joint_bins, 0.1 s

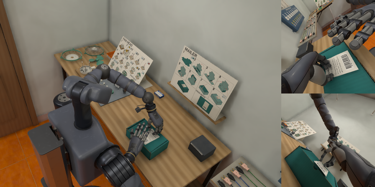R joints 16 42 -79 137 -62 -59 71, 377 -20 112, 77 25 -59, 48 38 79, 30, tips 57 104 75, 27 143 97, 5 153 102, -18 145 98, -40 121 86. L joints 92 27 -107 92 111 -44 -27, 495 0 92, -8 5 -100, -11 99 6, 20, tips 15 -29 124, 21 -64 125, 4 -65 125, -13 -65 122, -28 -67 110. Torso joints 672. Base. Camera -234 -599 1211, 53 54 -66, 77 -64 9

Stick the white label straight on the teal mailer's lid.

133 137 129 131 146 136 126 78 129 128 128 128 128 128 128 128 128 128 129 126 128 128 128 128 128 128 128 128 128 128 71 128 128 128 128 128 128 128 128 128 128 128 128 128 128 128 128 128 128 128
